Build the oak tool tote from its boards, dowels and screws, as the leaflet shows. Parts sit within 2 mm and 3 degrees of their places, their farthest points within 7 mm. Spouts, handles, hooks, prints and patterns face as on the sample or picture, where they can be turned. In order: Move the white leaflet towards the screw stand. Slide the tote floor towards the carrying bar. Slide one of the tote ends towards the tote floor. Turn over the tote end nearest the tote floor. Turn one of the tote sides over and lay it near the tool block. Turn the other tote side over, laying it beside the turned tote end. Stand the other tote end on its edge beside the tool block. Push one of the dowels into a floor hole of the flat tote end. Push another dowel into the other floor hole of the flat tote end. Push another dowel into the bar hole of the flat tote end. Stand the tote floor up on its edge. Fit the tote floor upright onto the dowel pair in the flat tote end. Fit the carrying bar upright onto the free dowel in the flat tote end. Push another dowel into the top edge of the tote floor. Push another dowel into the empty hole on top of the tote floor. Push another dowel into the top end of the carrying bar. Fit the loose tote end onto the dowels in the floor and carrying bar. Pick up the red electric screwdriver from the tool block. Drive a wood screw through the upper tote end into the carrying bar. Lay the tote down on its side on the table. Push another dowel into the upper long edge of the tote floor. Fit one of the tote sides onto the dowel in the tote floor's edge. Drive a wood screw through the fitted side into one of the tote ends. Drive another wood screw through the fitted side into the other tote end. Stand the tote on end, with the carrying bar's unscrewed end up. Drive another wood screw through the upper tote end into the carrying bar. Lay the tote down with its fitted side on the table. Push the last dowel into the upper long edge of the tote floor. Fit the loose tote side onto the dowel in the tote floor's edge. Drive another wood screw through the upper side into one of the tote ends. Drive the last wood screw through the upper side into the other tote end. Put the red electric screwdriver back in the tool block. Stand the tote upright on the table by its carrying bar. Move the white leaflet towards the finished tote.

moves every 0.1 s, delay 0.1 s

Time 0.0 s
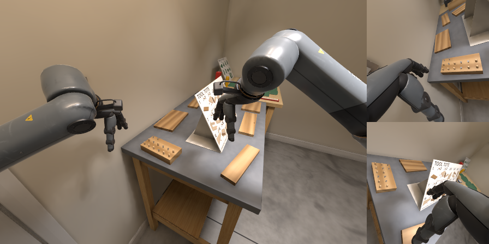C531 R530560343499600501492499600096t517487622i529606624m506607625r482607621e606554289 L443571344500600500507500400096t517513622i529394623m506393625r482393621e379561268 E495531

hold
B500500498
B500500493
B500500485
B500500476
R502500500 B500500469
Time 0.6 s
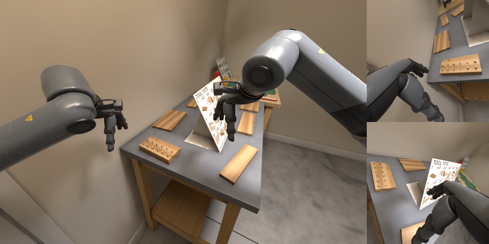C531 R530560343499600501492499600096t517487622i529606624m506607625r482607621e607553289 L443572344500600500507500400096t517513622i529394623m506393625r482393621e379561268 E495531

L502500500 B500500463
B500500457
B500500451
B500500445
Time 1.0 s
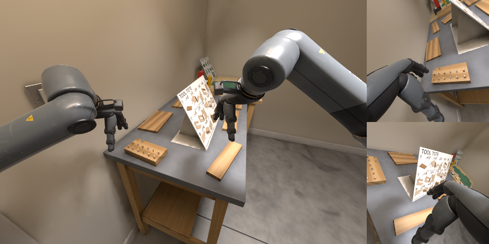C531 R530560343499600501492499600096t517487622i529606624m506607625r482607621e607553288 L444572344500600500507500400096t517513622i529394623m506393625r482393621e379561268 E495531

R501500499 L501499500 B500500440
B500500434
L501500500 B500500429
B500500425
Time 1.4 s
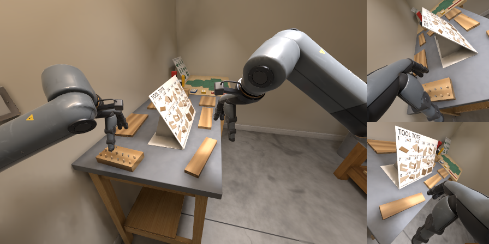C531 R531560343499600501492499600096t517487622i529606624m506607625r482607621e607553288 L444571344500600500507500400096t517513622i529394623m506393625r482393621e380561268 E495531

B500500422
R501500500 B500500419
B500500416
B500500414
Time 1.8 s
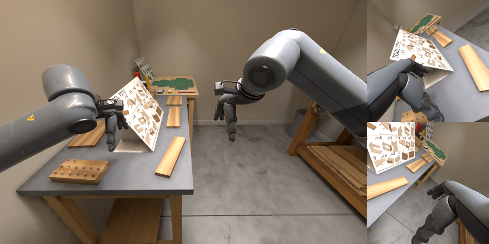C531 R531560343499600500492499600096t517487622i529606624m506607625r482607621e607553288 L444572344500600500507500400096t517513622i529394623m506393625r482393621e380561268 E495531

B500500413
B500500413
B500500414
B500500414
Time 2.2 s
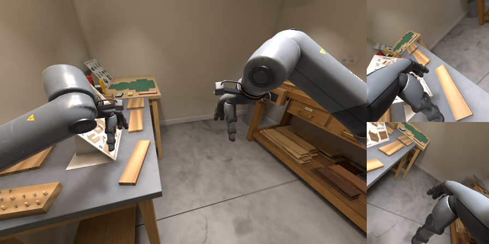C531 R531560343499600500492499600096t517487622i529606624m506607625r482607621e607554288 L444572344500600500507500400096t517513622i529394623m506393625r482393621e379561268 E495531

B500500416
B500500418
B500500422
B500500425
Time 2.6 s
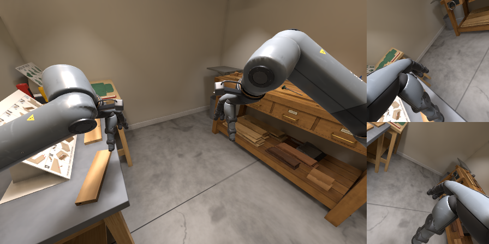C531 R531560343499600500492499600096t517487622i529606624m506607625r482607621e607554288 L444572344500600500507500400096t517513622i529394623m506393625r482393621e379561268 E495531

B500500429
B500500433
B500500438
B500500444
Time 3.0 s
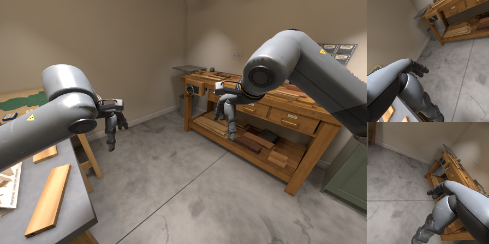C531 R531560343499600501492499600096t517487622i529606624m506607625r482607621e607554288 L444572344500600500507500400096t517513622i529394623m506393625r482393621e379561268 E495531

B500500450
B500500457
R498499500 B500500464
B500500471
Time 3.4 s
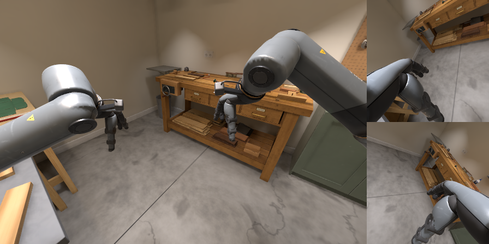C531 R531560343499600501492499600096t517487622i529606624m506607625r482607621e607554288 L444571344500600500507500400096t517513622i529394623m506393625r482393621e379561268 E495531

L498500499 B500500477
B500500484
R499500499 B500500492
hold
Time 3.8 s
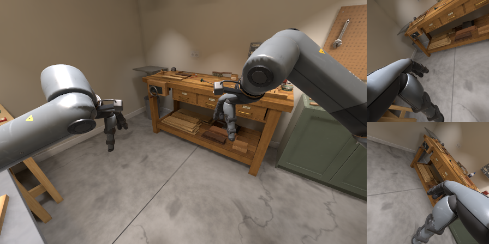C531 R530560343499600501492499600096t517487622i529606624m506607625r482607621e606553289 L443572344500600500507500400096t517513622i529394623m506393625r482393621e379561268 E495531

R499500500
hold
hold
hold
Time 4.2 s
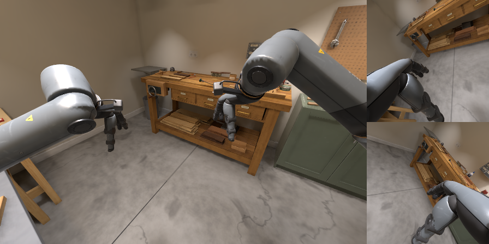C531 R530560343499600501492499600096t517487622i529606624m506607625r482607621e607553289 L443572344500600500507500400096t517513622i529394623m506393625r482393621e379561268 E495531

hold
R500498500 L500498500
R500494500e500494500 L500494500e500494500
R500489500e500488500 L500489500e500488500
R500484499e500484500 L500484499e500484500
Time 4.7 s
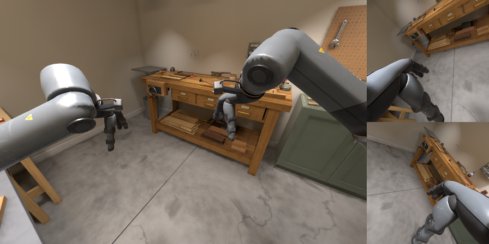C531 R530560343499600500492499600096t517487622i529606624m506607625r482607621e606553289 L443571344500600500507500400096t517513622i529394623m506393625r482393621e379561268 E495531

R500481499e500481500 L500481499e500481500
R500477500e500478500 L500477500e500478500
R500474500e499476501 L500474500e501476501
R500473500e499476501 L500473500e501476501
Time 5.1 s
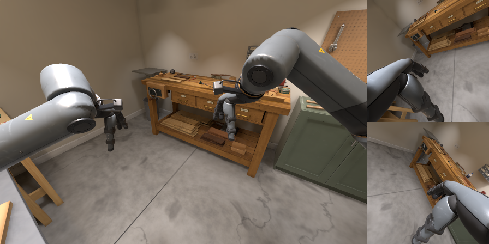C531 R530560343499600501492499600096t517487622i529606623m506607625r482607621e606553289 L443571344500600500507500400096t517513622i529394623m506393625r482393621e379561268 E495531

R500474500e499476501 L500474500e500476501
R500479500e500479500 L500479500e500479500
R500480500e500480500 L500480500e500480500
R500481500e501480499 L500480500e500480500
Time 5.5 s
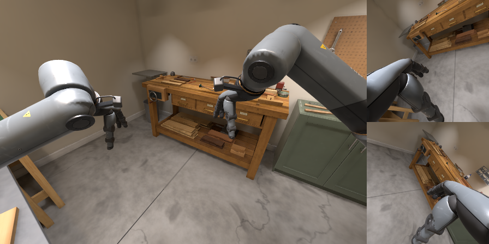C531 R530558343499600501492499600096t517487622i529606623m506607625r482607621e606553289 L443570344500600500507500400096t517513622i529394623m506393625r482393621e379561269 E495531

R500481500e500481500 L500481500e500481500
R500481499e500482500 L500482500e500482500
R500483500e500483500 L500483500e500483500
R500485500e501484499 L500484500e500484499
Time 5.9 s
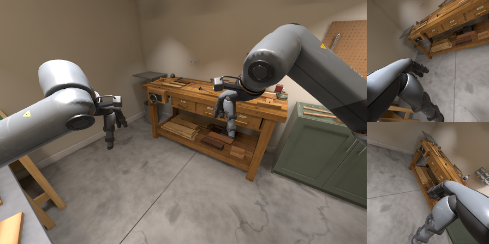C531 R530558343499600501492499600096t517487622i529606624m506607625r482607621e606552289 L443569344500600500507500400096t517513622i529394623m506393625r482393621e380560269 E495531

R500482500e500482500 L500481499e500482500
R500481500e500482500 L500481499e500482500
R501483500e500483500 L500483500e500483500
R500481499e500481500 L500482500e500481500
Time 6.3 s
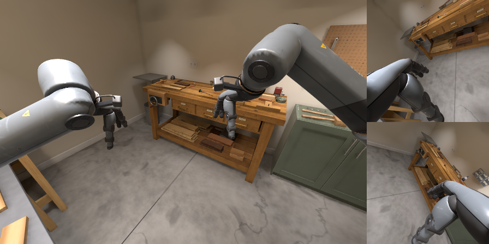C531 R530558343499600501492499600096t517487622i529606624m506607625r482607621e606552289 L443569344500600500507500400096t517513622i529394623m506393625r482393621e379560268 E495531

R500480500e500480500 L500480500e500480500
R500480500e500480500 L500480500e500480500
R500480500e500480500 L500480500e500480500
R500480499e500480500 L500480500e500480500
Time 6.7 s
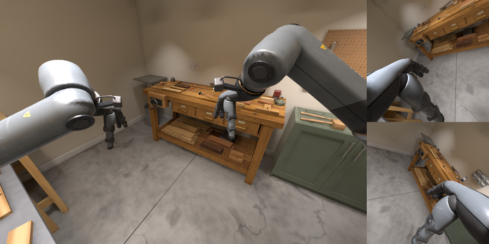C531 R530558343499600501492499600096t517487622i529606623m506607625r482607621e606553289 L443570344500600500507500400096t517513622i529394623m506393625r482393621e380561268 E495531

R500479500e500479500 L500479500e500479500
R500479500e500479500 L500479499e500479500
R500480500e500480500 L500480499e500480500
R500481499e500480500 L500480500e500480500
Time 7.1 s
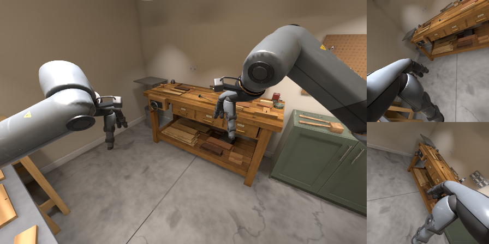C531 R530558343499600501492499600096t517487622i529606624m506607625r482607621e606553289 L443570344500600500507500400096t517513622i529394623m506393625r482393621e380561268 E495531

R500479500e500479500 L500479500e500478500
R500479500e500479500 L500479500e500479500
R500479500e500479500 L500479500e500480500
R500481500e501479499 L500481500e500480499
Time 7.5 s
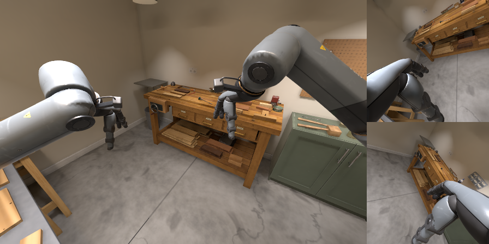C531 R530559343499600501492499600096t517487622i529606623m506607625r482607621e606553289 L443570344500600500507500400096t517513622i529394623m506393625r482393621e379561268 E495531

R500484500e502481498 L500485500e499480498
R500489499e501486499 L500489500e499485499
R500493499e500493500 L500493500e500492500
R500497500e500497500
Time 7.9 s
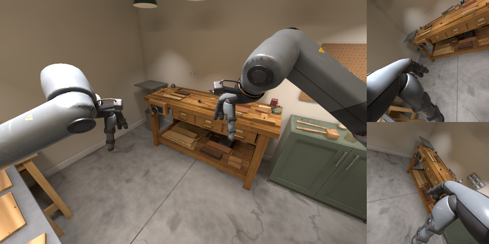C531 R530560343499600501492499600096t517487622i529606623m506607625r482607621e606553289 L443571344500600500507500400096t517513622i529394623m506393625r482393621e379561268 E495530

hold
hold
L500499499
hold
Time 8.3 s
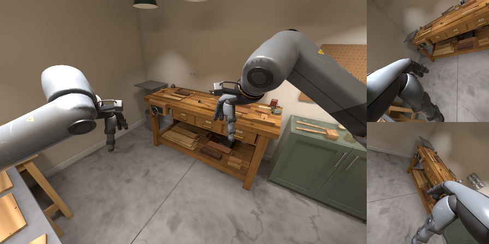C531 R530561343499600501492499600096t517487622i529606624m506607625r482607621e607553288 L443572344500600500507500400096t517513622i529394623m506393625r482393621e379561268 E495531

hold
B503500501
B509500504
B515500507
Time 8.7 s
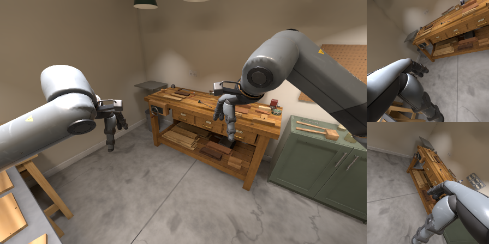C530 R530560343499600501492499600096t517487622i529606624m506607625r482607621e607554289 L443571344500600500507500400096t517513622i529394623m506393625r482393621e379561268 E495531

B520500511
B525500513
B530500516
B534501518
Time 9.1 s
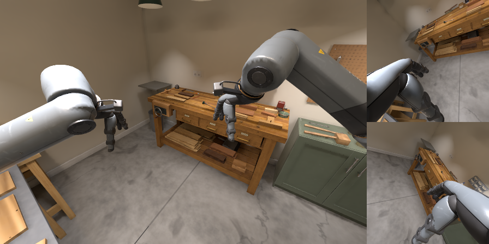C531 R530560343499600501492499600096t517487622i529606623m506607625r482607621e607553287 L443572344500600500507500400096t517513622i529394623m506393625r482393621e379561267 E495531

B539501520
R499500501 B544501521
B548501521
L499501503 B552501525
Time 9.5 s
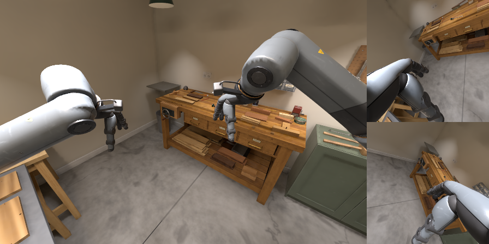C530 R530560343499600501492499600096t517487622i529606624m506607625r482607621e607554286 L443571344500600501507501400096t517513622i529394623m506393625r482393621e380561267 E495531

B555501527
B558502529
B561502530
B564502530
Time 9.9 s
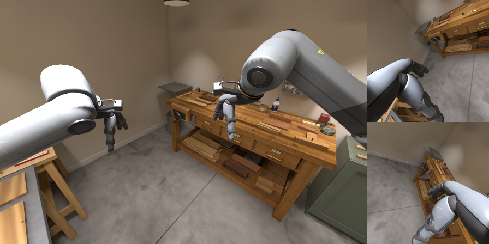C531 R530560343499600501492499600096t517487622i529606623m506607625r482607621e607553284 L443572344500600500507500400096t517513622i529394623m506393625r482393621e380561266 E495531

R498500501 B566502530
B568502532
B568502533
B569502533
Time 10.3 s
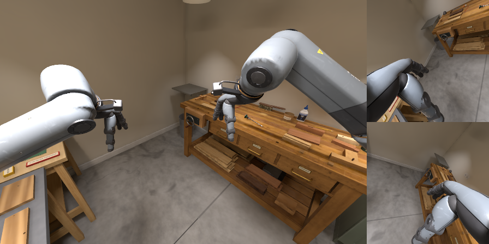C531 R530560343499600501492499600096t517487622i529606623m506607625r482607621e607553284 L443572344500600500507500400096t517513622i529394623m506393625r482393621e380561265 E495531

B569502534
B569502533
L499500499 B569502533
B568502533
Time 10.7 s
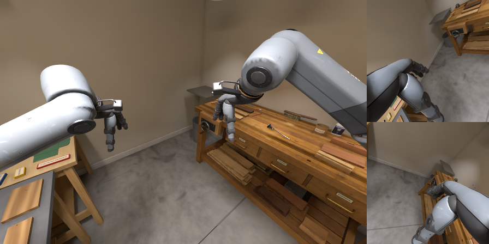C531 R530560343499600501492499600096t517487622i529606624m506607625r482607621e607553284 L443572344500600500507500400096t517513622i529394623m506393625r482393621e380561266 E495531

B566502532
B564502531
B562502530
B560502529
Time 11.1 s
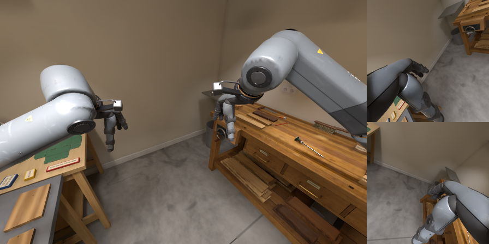C531 R530561343499600500492500600096t517487622i529606623m506607625r482607621e607553284 L443572344500600500507500400096t517513622i529394623m506393625r482393621e380561265 E495531

B557502527
B553502524
B550502522
B545501520
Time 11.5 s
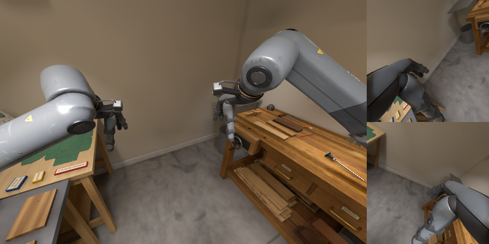C531 R530561343499600500492500600096t517487622i529606624m506607625r482607621e607553285 L443572344500600500507500400096t517513622i529394623m506393625r482393621e380561265 E495531

B541501518
R501499497 L501499498 B536501517
B532501516
L500499498 B527501512
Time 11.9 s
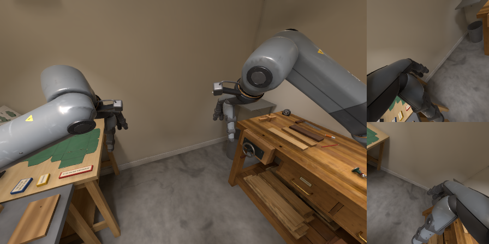C531 R530561343499600500492500600096t517487622i529606623m506607625r482607621e607553286 L443572344500600500507500400096t517513622i529394623m506393625r482393621e380561266 E495531

B522501509
B516501507
B511501505
hold
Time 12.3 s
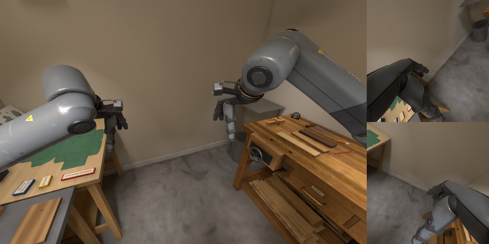C531 R530561343499600500492500600096t517487622i529606623m506607625r482607621e607553287 L443572344500600500507500400096t517513622i529394623m506393625r482393621e380561267 E495531

B502501503
B502501508
B504501514
B506501521
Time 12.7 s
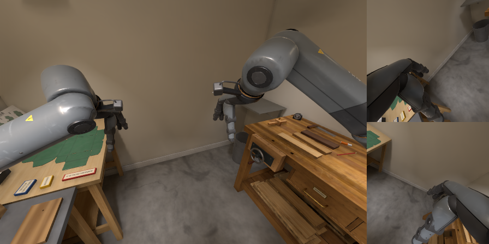C530 R530560343499600501492499600096t517487622i529606624m506607625r482607621e606554289 L443571344500600500507500400096t517513622i529394623m506393625r482393621e379561269 E495531

B509501525
R498500502 L498501502 B511501530
B513501534
B515501539
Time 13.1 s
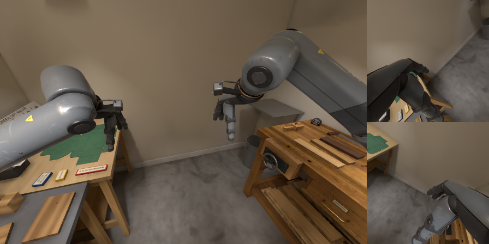C531 R530560343499600501492499600096t517487622i529606623m506607625r482607621e607553286 L443572344500600500507500400096t517513622i529394623m506393625r482393621e380561268 E495531

B517501543
R499500500 L499500500 B519501548
B520502553
B522502558
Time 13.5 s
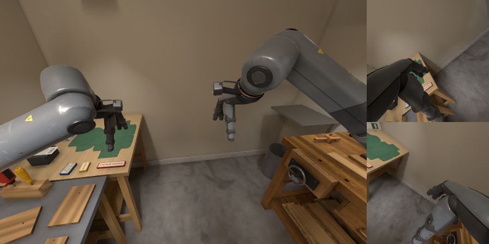C531 R530560343499600501492499600096t517487622i529606624m506607625r482607621e608553286 L443572344500600500507500400096t517513622i529394623m506393625r482393621e380561269 E495531

R498500501 L498500500 B523502561
B525502565
B526502570
L499500499 B527502572
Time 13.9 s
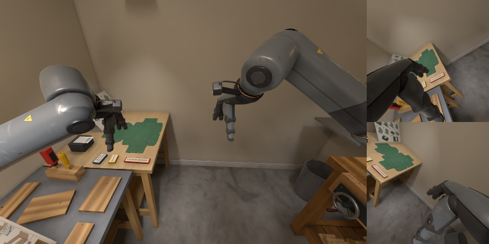C531 R530560343499600501492499600096t517487622i529606623m506607625r482607621e608553284 L443572344500600500507500400096t517513622i529394623m506393625r482393621e380561269 E495531

B528502574
B529503577
B529503579
R498500499 B530503580
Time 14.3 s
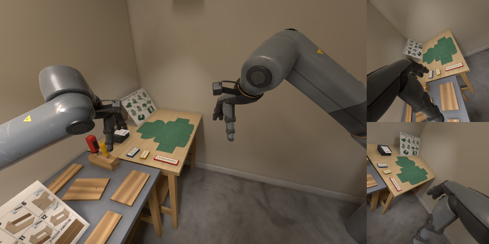C531 R530560343499600500492499600096t517487622i529606623m506607625r482607621e608553284 L443572344500600500507500400096t517513622i529394623m506393625r482393621e380561269 E495531

B531503580
B531503581
B531503583
B530503582
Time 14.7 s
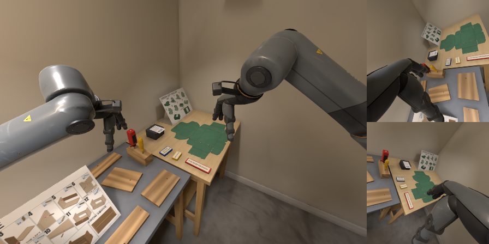C531 R530561343499600500492499600096t517487622i529606623m506607625r482607621e608553284 L443572344500600500507500400096t517513622i529394623m506393625r482393621e380561269 E495531

R499499499 B531503581
B531503580
B530503579
B529503578
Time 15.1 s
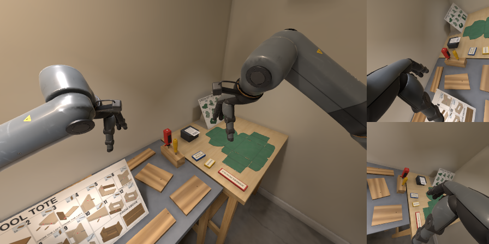C531 R530560343499600500492499600096t517487622i529606623m506607625r482607621e608553284 L443572344500600500507500400096t517513622i529394623m506393625r482393621e381561269 E495531

B529503575
B528503572
B526502568
B525502565
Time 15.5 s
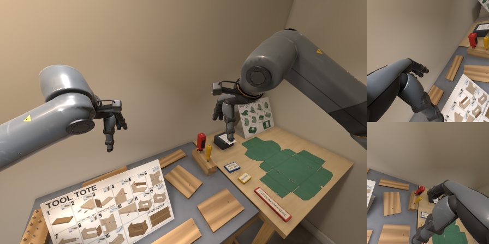C531 R530560343499600500492500600096t517487622i529606623m506607625r482607621e608553284 L443572344500600500507500400096t517513622i529394623m506393625r482393621e380561269 E495531

B524502562
B523502559
B522502555
L500500500 B520502550
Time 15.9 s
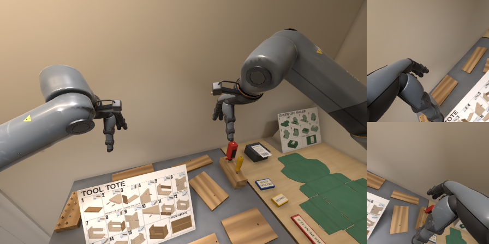C531 R530560343499600500492500600096t517487622i529606623m506607625r482607621e608553285 L443572344500600500507500400096t517513622i529394623m506393625r482393621e380561268 E495531

R501500499 B518501546
B516501540
B515501537
L502499498 B513501534
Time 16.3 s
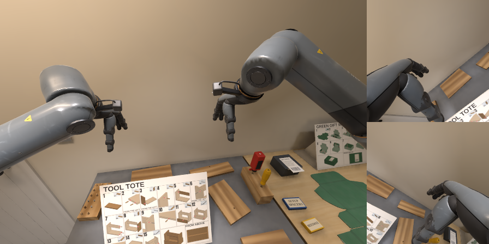C531 R530560343499600500492500600096t517487622i529606623m506607625r482607621e608553286 L443572344500600500507500400096t517513622i529394623m506393625r482393621e380561268 E495531

B510501528
B508501523
R501499499 L501499499 B506501518
R502499498 L502499499 B504501513
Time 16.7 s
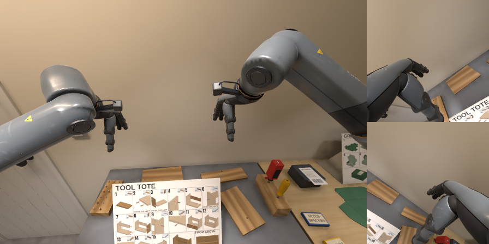C531 R530561343499600500492500600096t517487622i529606623m506607625r482607621e607553287 L443572344500600500507500400096t517513622i529394623m506393625r482393621e380561268 E495531

B502501508
hold
hold
hold
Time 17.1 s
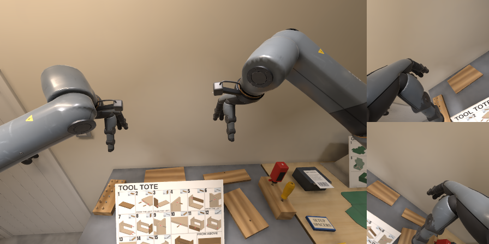C531 R530560343499600501492499600096t517487622i529606623m506607625r482607621e606553289 L443572344500600500507500400096t517513622i529394623m506393625r482393621e379561268 E495531

hold
hold
hold
hold
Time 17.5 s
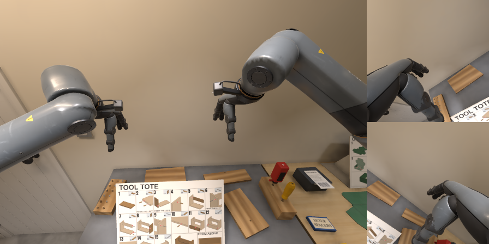C531 R530560343499600501492499600096t517487622i529606623m506607625r482607621e607553289 L444572344500600500507500400096t517513622i529394623m506393625r482393621e379561268 E495531

hold
B500500500 E500502
E497519
E493549
E488581
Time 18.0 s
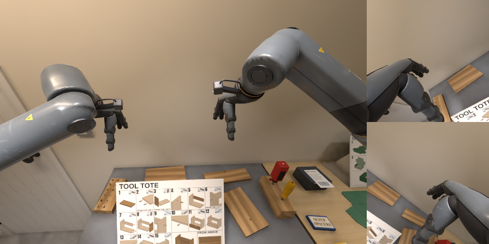C532 R530560343499600501492499600096t517487622i529606623m506607625r482607621e606553289 L443571344500600500507500400096t517513622i529394623m506393625r482393621e379561268 E495532

E486601
E486602
E489581
hold
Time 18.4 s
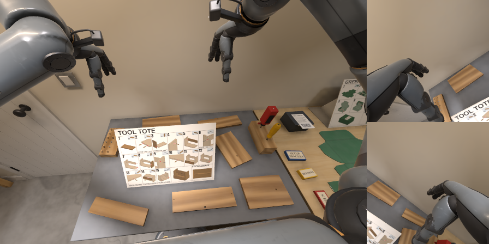C553 R524552348499600501486499599096t517487622i529606623m506607625r482607621e603545297 L437563344500600500512500401096t517513622i529394623m506393625r482393621e377553265 E492553

hold
hold
hold
hold
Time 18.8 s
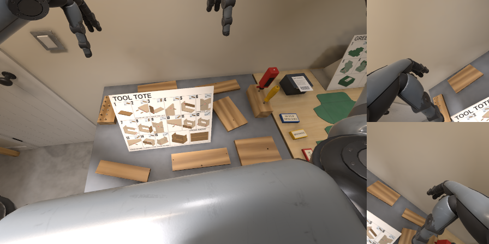C562 R521549351499600501484499599096t517487622i529606623m506607625r482607621e602542302 L435560345500600500515500401096t517513622i529394623m506393625r482393621e376550264 E491562

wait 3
R500500499
R500500497498499502500
R501500494497499503500
R501501492495498504500e506500494
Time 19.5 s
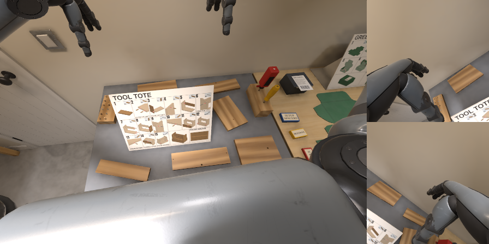C563 R521549350497600499483501599096t517487622i529606623m506607625r482607621e602542302 L435560345500600500515500401096t517513622i529394623m506393625r482393621e377550264 E491562

R501500489494497506500e507499492
R501499486493497507500e509499490
R501498483492497509500e509500489
R500495480490497510500e511502488
